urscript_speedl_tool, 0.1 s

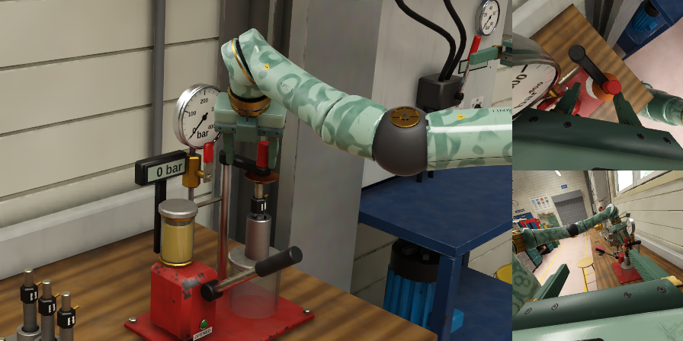R 468 322 1516, -76 7 -65, -65 -1 76, 110. L 21 471 1356, 6 90 43, 99 0 -14, 60. Camera 1634, 2 34 94, 100 -6 0

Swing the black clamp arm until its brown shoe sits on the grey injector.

speedl(in_tool([-0.001, -0.004, -0.011, -0.04, 0.00, 0.00]), a=5) # right
rq_move(0) # right
speedl(in_tool([0.011, 0.016, -0.128, 0.00, 0.00, 0.00]), a=5) # left
rq_move(115) # left
